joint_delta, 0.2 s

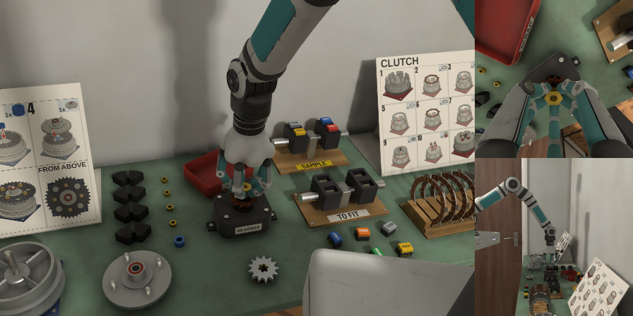R joints -35 46 99 0 35 -169, 507 316 105, 0 0 -100, -91 -40 0, 21, tips 0 -21 148, 20 -6 147, 11 14 146, -9 14 146, -18 -6 146. Torso joints 821. Base. Camera -124 272 664, 79 8 -61, 13 -99 4

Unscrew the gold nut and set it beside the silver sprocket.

R501493503500503503485t501520489i472502483m488479485r513482487l521507487 B500500500
